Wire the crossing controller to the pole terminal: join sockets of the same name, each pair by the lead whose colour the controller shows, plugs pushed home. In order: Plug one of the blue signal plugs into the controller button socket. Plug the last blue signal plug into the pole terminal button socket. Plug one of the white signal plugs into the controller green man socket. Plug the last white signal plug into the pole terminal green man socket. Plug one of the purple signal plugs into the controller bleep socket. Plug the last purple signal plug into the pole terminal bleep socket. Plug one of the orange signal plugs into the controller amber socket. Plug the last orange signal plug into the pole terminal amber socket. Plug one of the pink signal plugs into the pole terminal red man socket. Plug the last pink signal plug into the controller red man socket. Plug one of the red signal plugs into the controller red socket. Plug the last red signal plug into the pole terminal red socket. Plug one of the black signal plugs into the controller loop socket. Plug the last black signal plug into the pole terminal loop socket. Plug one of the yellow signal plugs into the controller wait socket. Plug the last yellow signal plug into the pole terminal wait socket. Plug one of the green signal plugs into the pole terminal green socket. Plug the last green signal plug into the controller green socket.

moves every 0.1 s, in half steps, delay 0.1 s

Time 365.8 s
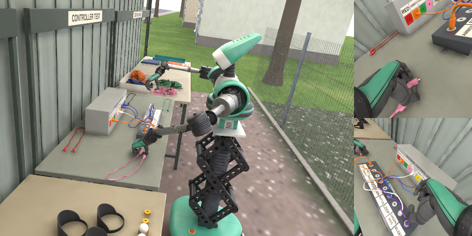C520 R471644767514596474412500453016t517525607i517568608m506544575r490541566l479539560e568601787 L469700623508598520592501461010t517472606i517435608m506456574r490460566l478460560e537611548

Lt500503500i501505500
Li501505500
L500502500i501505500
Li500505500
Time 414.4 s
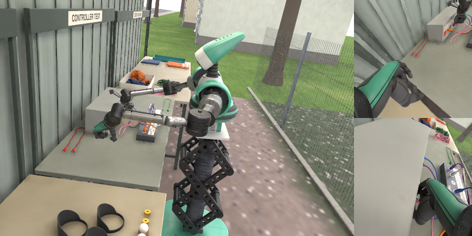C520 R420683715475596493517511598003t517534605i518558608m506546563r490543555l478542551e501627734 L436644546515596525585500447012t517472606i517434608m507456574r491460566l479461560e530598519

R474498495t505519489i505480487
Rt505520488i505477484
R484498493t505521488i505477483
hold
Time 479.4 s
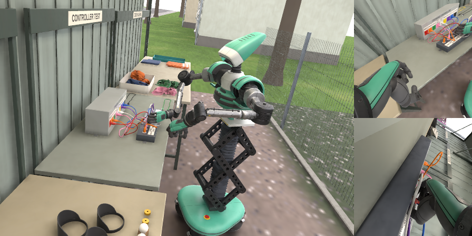C520 R467681714405521521477496403002t518534605i520559607m506544574r490540565l479539559e530619794 L515644574508596528596500473012t517472606i517434608m507456574r491460566l479461560e614598575

Rt503522486i504478484m500500497r500500497
Rt503523486i502477484m500500497r500500497l501501497
Rm500500497r500500497
Rm500500497r500500497l500500498
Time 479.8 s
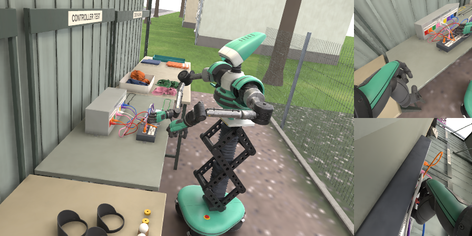C520 R467681714405521521477496403000t518536605i519558607m506544570r490540562l479540556e530619794 L515644574508596528596500473012t517472606i517434608m507456574r491460566l479461560e614598575

Rm500500497r500500497l500500498
hold
R500504502m500500497r500501497l500501498
R501508502
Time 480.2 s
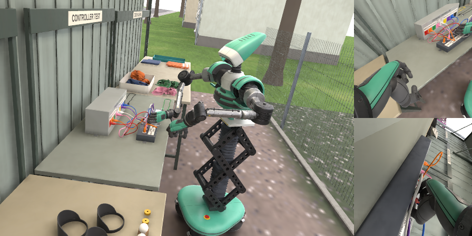C520 R467681714405521521477496403000t517536605i519558607m506544567r490540559l479540553e530619794 L515644574508596528596500473012t517472606i517434608m507456574r491460566l479461560e614598575

R501512504m500500497l500501498
R502518507m500501498r499501499
R502524507
R504528509
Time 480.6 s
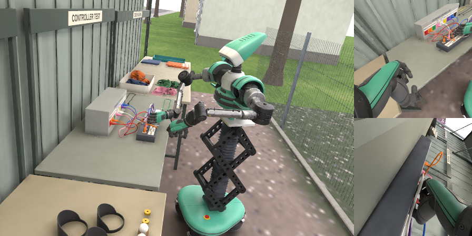C520 R467682714404520521477495403000t516537605i518559607m506545563r490541557l478541551e530619794 L515644574508596528596500473012t517472606i517434608m507456574r491460566l479461560e614598575

R503530511r500502499l500501500
R503532511
hold
hold
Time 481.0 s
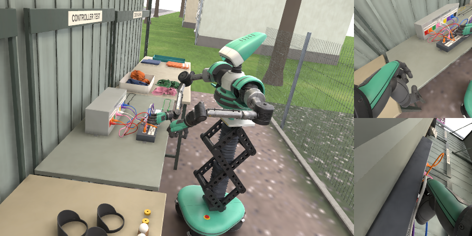C520 R467683714404520521477494403000t515537605i518559608m506545563r490543556l478542551e530620794 L515644574508596528596500473012t517472606i517434608m507456574r491460566l479461560e614598575

R500508506t504516491i504480488
R500496500t501506497i501492497
R500494500t499500500i500499500
Rt499499500i500501500
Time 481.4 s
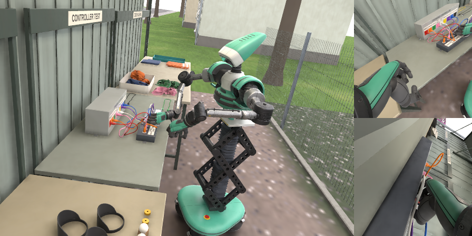C520 R468683714405522521477496403002t515536605i518559608m506545563r490543556l478542551e530620794 L515644574508596528596500473012t517472606i517434608m507456574r491460566l479461560e614598575

Rt499499500i500501499
Rt500498501i500501499
Rt500494500i500505499m500500502r500499501l500499501
Rt501493500i499505499m500499505r500499502l500500503
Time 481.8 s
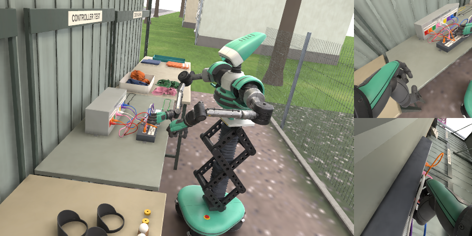C520 R467682714405521521477496403007t515533606i518563608m506545563r490543556l478542551e531620794 L515644574508596528596500473012t517472606i517434608m507456574r491460566l479461560e614598575

Rt502495500m500500506r500498506l500499504
Ri500501500m500500506r500499504l501498506
R502498499m500500506r500499507
R511492499m500499505r500499505l500500502
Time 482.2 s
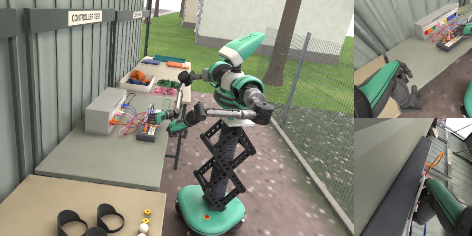C520 R468682714405521521477496403013t517528606i517567607m506544571r490541562l478540557e531620794 L515644574508596528596500473012t517472606i517434608m507456574r491460566l479461560e614598575

R521484499r500499503l500500502
R531462500497502497500r500500502e504484516
R533436498491506494500r500500501e506472524
R517410498483512485500l501499501e507462529
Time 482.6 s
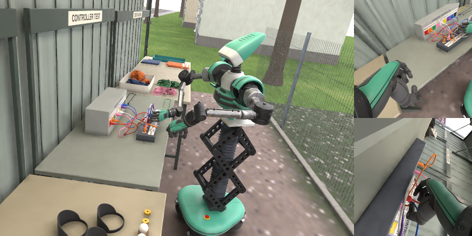C520 R472677714405523522476495403013t517528606i518567608m506543574r490540566l478540559e531618796 L515644574508596528596500473012t517472606i517434608m507456574r491460566l479461560e614598575

R492396500476518479500e506458524
R473410499470524474500e500462516
R465432499466526471500e495470505
R465452499468524473500
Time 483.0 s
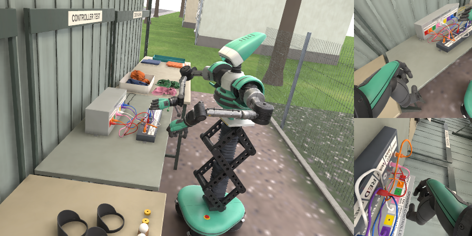C520 R470658714416545529459480411013t517528606i518567608m506543574r490540566l479539560e532609801 L515644574508596528596500473012t517472606i517434608m507456574r491460566l479461560e614599575

R467460502471520476500
R477474502480514482500
R487482501488508489500
R494492500495504495500
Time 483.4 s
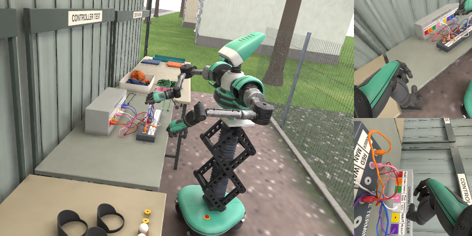C520 R465653714425560529447474419013t517528606i518567608m506543574r490540566l479539560e531606801 L515644574508596528596500473012t517472606i517434608m507456574r491460566l479461560e614599575

R498496501498502500500
R500500500
hold
hold
B500496503
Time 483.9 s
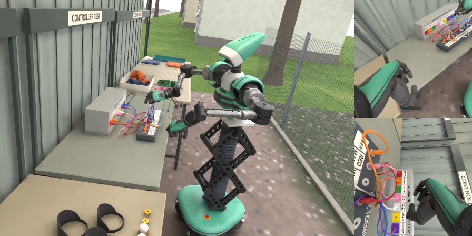C520 R465652714426561529446473420013t517528606i518567608m506543574r490540566l479539560e531606801 L515644574508596528596500473012t517472606i517434608m507456574r491460566l479461560e614599575

B499488509
B499479516
B498470522
B498462527
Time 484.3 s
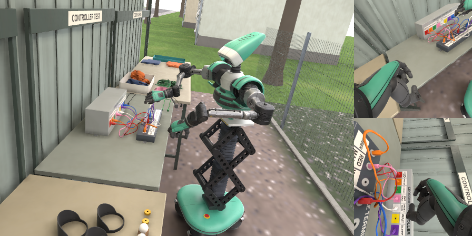C520 R464652714426561528448473419013t517528606i518567608m506543574r490540566l479539560e528606803 L517645575507595529597500475012t517472606i517434608m507456574r491460566l479461560e616599580

B497455532
R499500504 B497450536
B497446540
B498443543
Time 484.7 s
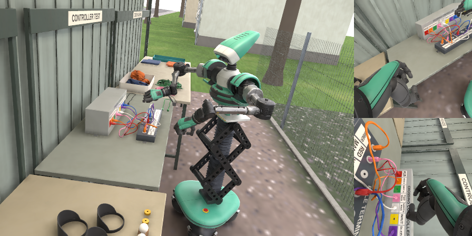C520 R460652720423561521455473415013t517528606i518567608m506543574r490540566l479539560e516606813 L525644586505596529599500484012t517472606i517434608m507456574r491460566l479461560e624599598

B498440544
B498439544
B497440544
B497443543
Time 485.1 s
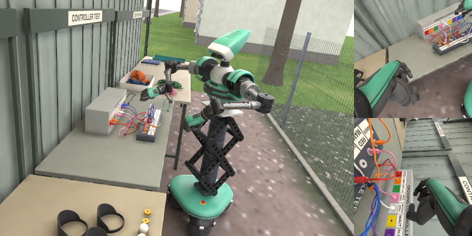C520 R453652725421561511467473410013t517528606i518567608m506543574r490540566l479539560e497606824 L535644601501596529600500497012t517472606i517434608m507456574r491460566l479461560e631599625

B497446540
B498451536
B498457532
B498464527
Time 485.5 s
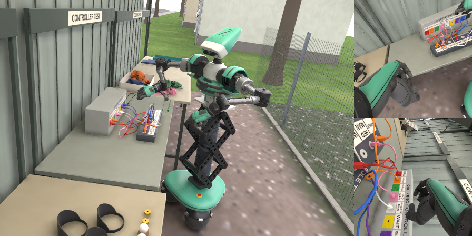C520 R447652729421561502477473406013t517528606i518567608m506543574r490540566l479539560e478606833 L542644616497596529600500508012t517472606i517434608m507456574r491460566l479461560e635599650

B498471521
B498479515
B499488508
hold
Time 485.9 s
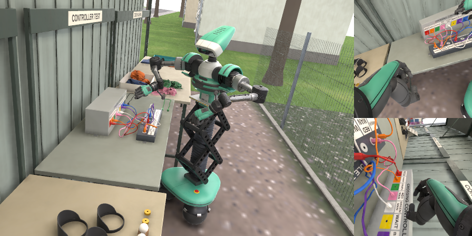C520 R442652731421561496483473405013t517528606i518567608m506543574r490540566l479539560e467606837 L545644624496596529599500515012t517472606i517434608m507456574r491460566l479461560e636599665

hold
hold
hold
hold
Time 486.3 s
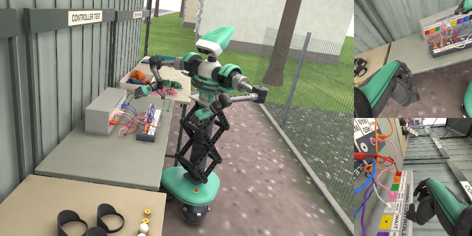C520 R442652731421561496484473405013t517528606i518567608m506543574r490540566l479539560e467606837 L546644624496596529599500515012t517472606i517434608m507456574r491460566l479461560e636599666

hold
hold
hold
E499500
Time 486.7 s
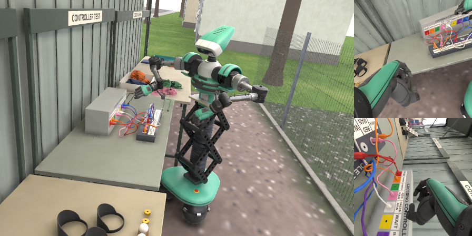C520 R442652731421561496484473405013t517528606i518567608m506543574r490540566l479539560e467606837 L545644624496596529599500515012t517472606i517434608m507456574r491460566l479461560e636599666

E484500
E455500
E420500
E393500
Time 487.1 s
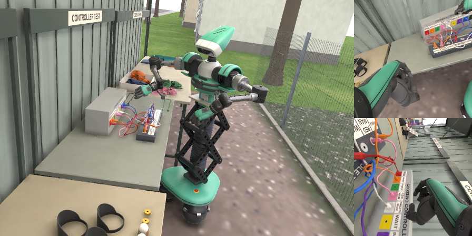C520 R442652731421561496484473405013t517528606i518567608m506543574r490540566l479539560e467606837 L546644624496596529599500515012t517472606i517434608m507456574r491460566l479461560e636599666

E381500
E390500
E417500
hold
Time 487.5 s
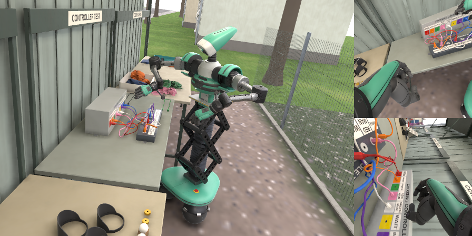C520 R442652731421561496484473405013t517528606i518567608m506543574r490540566l479539560e467606837 L546644624496596529599500515012t517472606i517434608m507456574r491460566l479461560e636599666

hold
hold
hold
hold
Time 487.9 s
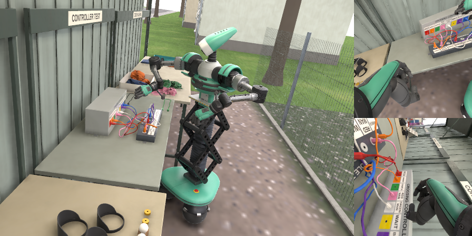C520 R442652731421561496484473405013t517528606i518567608m506543574r490540566l479539560e467606837 L546644624496596529599500515012t517472606i517434608m507456574r491460566l479461560e636599666

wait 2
Re502510502
Re508528508
Re512544512
Re516550512
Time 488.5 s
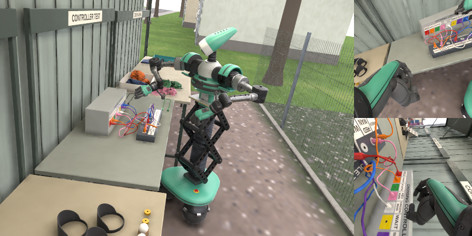C520 R442652731421561496484473405013t517528606i518567608m506543574r490540566l479539560e468611838 L546644624496596529599500515012t517472606i517434608m507456574r491460566l479461560e636598666

Re518554512
Re520552510
Re522552508
Re524552506
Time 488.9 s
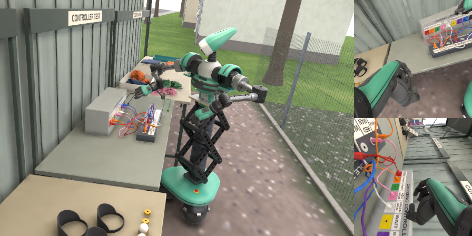C520 R442652731421561496484473405013t517528606i518567608m506543574r490540566l479539560e472622840 L546644624496596529599500515012t517472606i517434608m507456574r491460566l479461560e636599666

R500498500e528556504
Re532558502
Re536560498
Re540560496
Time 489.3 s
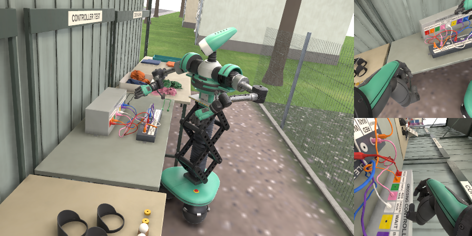C520 R442652731421561496484473405013t517528606i518567608m506543574r490540566l479539560e476631841 L546644624496596529599500515012t517472606i517434608m507456574r491460566l479461560e636599666

Re544562492
Re550564488
Re556564484
Re546548484
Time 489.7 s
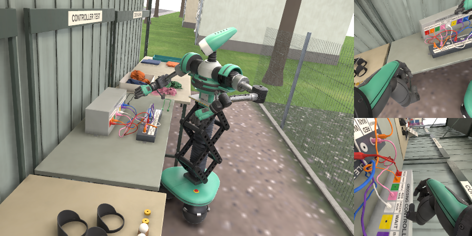C520 R442652731421561496484473405013t517528606i518567608m506543574r490540566l479539560e486643840 L546644624496596529599500515012t517472606i517434608m507456574r491460566l479461560e636599666

R500500500500502502500
hold
hold
R498488506498500498500
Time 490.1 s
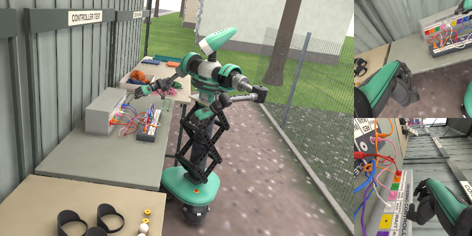C520 R442652731421561496484473405013t517528606i518567608m506543574r490540566l479539560e492650838 L546644624496596529599500515012t517472606i517434608m507456574r491460566l479461560e636598666

R494476516496504496500
R488468530490514490500
R484468544484524480500
R474468566480532474500
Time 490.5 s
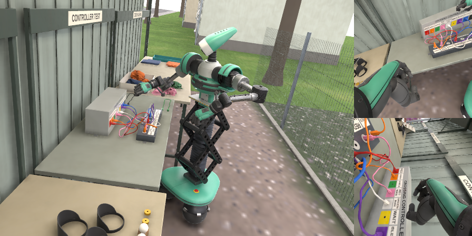C520 R441647735424565498476469408013t517528606i518567608m506543574r490540566l479539560e491649839 L546644624496596529599500515012t517472606i517434608m507456574r491460566l479461560e636598666

R468474586478536472500
R462480602478538472500
R460488610478538472500
R458494616478536472500
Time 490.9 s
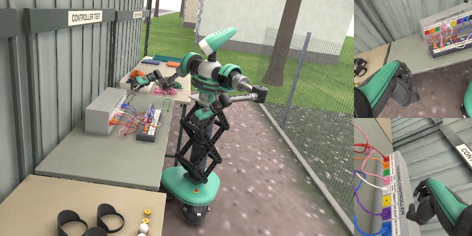C520 R434643754439579504448463423013t517528606i518567608m506543574r490540566l479539560e494648845 L546644624496596529599500515012t517472606i517434608m507456574r491460566l479461560e636598666

R460500616480534474500t500498500i499502500
R458506616480532476500
R458512616482532476500
R458520616482532476500
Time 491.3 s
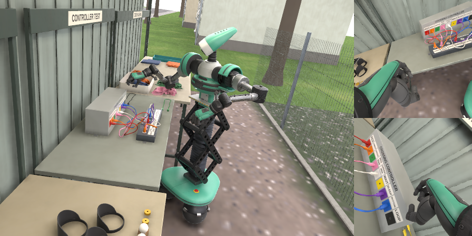C520 R426644781458591503423466446015t517526606i517569608m506543574r490540566l479539560e503647858 L546644624495596529599500515012t517472606i517434608m507456574r491460566l479461560e636598666

R458526614482530476500
R460534612482530476500
R460540610482532476500
R462550608480534474500
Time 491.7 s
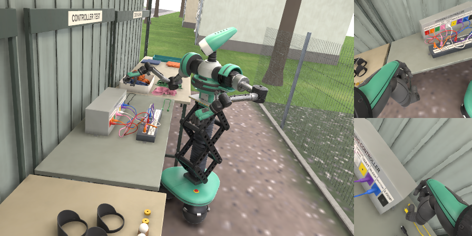C520 R419650801473596498410473466015t517526606i517569608m506543574r490540566l479539560e510649860 L546644624495596529599500515012t517472606i517434608m507456574r491460566l479461560e636598666

R464560602480534474500
R468572594480534474500
R470582584480534474500
R476596566482532476500
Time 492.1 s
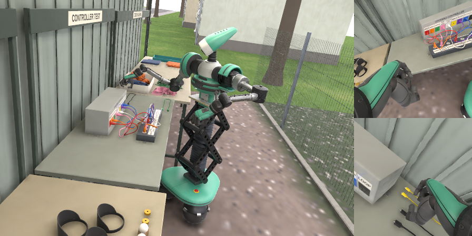C520 R412666823492599485401491495015t517526606i517569608m506543574r490540566l479539560e514653858 L546644624496596529599500515012t517472606i517434608m507456574r491460566l479461560e636598666

R482606546486524482500
R492606528492514490500
R498592512
R500568504
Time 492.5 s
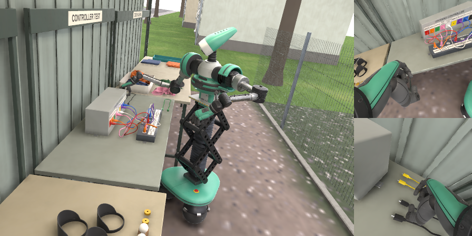C520 R409685830499598478400501507016t517526606i517569608m506543574r490540566l479539560e515655856 L546644624496596529599500515012t517472606i517434608m507456574r491460566l479461560e636598666

R500542500
R500518500
hold
hold
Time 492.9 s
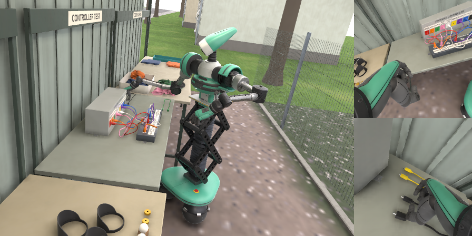C520 R409693830499598479400500507016t517526606i517569608m506543574r490540566l479539560e517657854 L546644624496596529599500515012t517472606i517434608m507456574r491460566l479461560e636598666

hold
R498500488
R498498474
R496498458500498500500
R494498448
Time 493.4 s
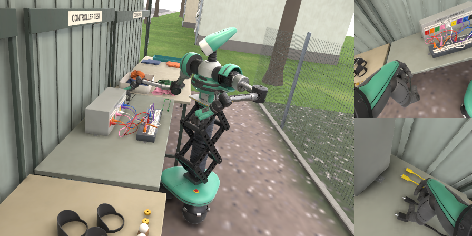C520 R409693827499598479400500507016t517526606i517569608m506543574r490540566l479539560e517657853 L546644624496596529599500515012t517472606i517434608m507456574r491460566l479461560e636598666

R494508450500498500500
R496516462
R498526478
R500528492
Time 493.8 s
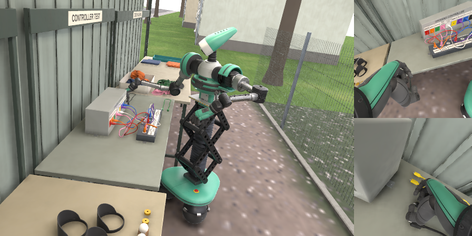C520 R408695817499598479400500506016t517526606i517569608m506543574r490540566l479539560e515659848 L546644624496596529599500515012t517472606i517434608m507456574r491460566l479461560e636598666

R502522510
R502512524
R502504532
R502500532
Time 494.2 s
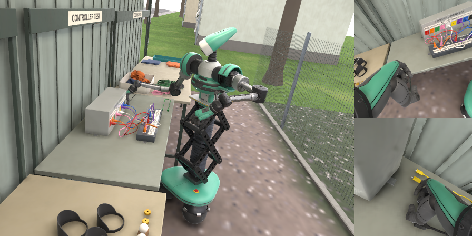C520 R408699820499598479400500506016t517526606i517569608m506543574r490540566l479539560e516658849 L546644624496596529599500515012t517472606i517434608m507456574r491460566l479461560e636598666

R502498532
R502498532
R502498534
R502500530
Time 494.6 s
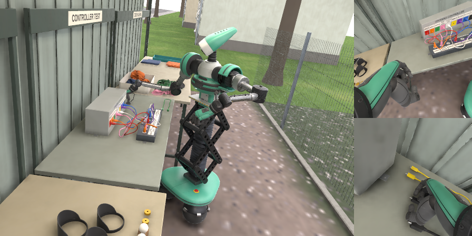C520 R408699825499598479400500506016t517526606i517569608m506543574r490540566l479539560e517658852 L546644624496596529599500515012t517472606i517434608m507456574r491460566l479461560e636598666

hold
R500500502
R500500490
R500500486
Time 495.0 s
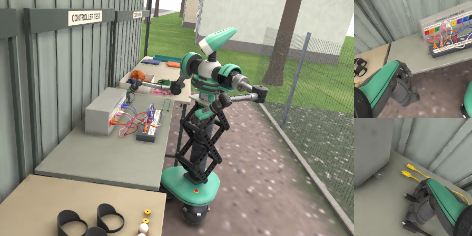C520 R409699829499598479400500506016t517526606i517569608m506543574r490540566l479539560e517657853 L546644624496596529599500515012t517472606i517434608m507456574r491460566l479461560e636598666

R500498488
hold
hold
hold
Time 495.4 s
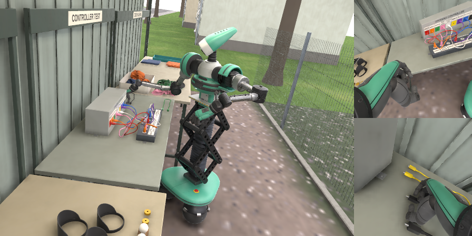C520 R409699827499598479400500506016t517526606i517569608m506543574r490540566l479539560e517657852 L546644624496596529599500515012t517472606i517434608m507456574r491460566l479461560e636598666

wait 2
R498504502
R498508502
R498510502
R498510502
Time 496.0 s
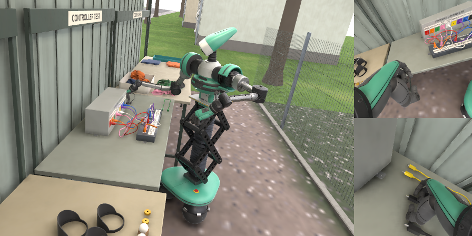C520 R408700827498598479400500506015t517526606i517569608m506543574r490540566l479539560e517657852 L546644624496596529599500515012t517472606i517434608m507456574r491460566l479461560e636598666

R500500500
Rt500499501
R500500500
hold
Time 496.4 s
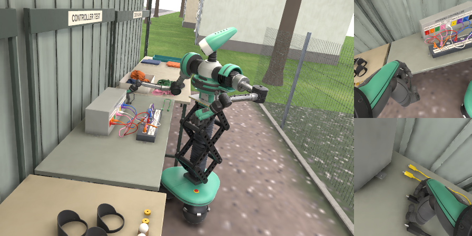C520 R408700827499598479400500506016t517525606i517569608m506543574r490540566l479539560e517657852 L546644624496596529599500515012t517472606i517434608m507456574r491460566l479461560e636598666

R502500500
hold
Rt500504500i500496500
Rt500505500i500495500
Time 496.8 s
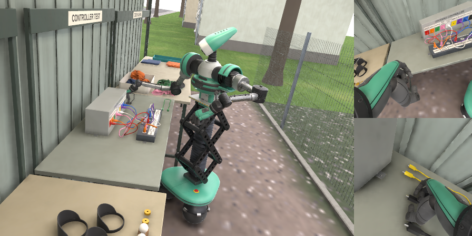C520 R408700827499598479400500506015t517526606i517568608m506543574r490540566l479539560e517657852 L546644624496596529599500515012t517472606i517434608m507456574r491460566l479461560e636598666

R498500502i501495500
Ri501495500
Ri501495500
Rt500502500i500495500
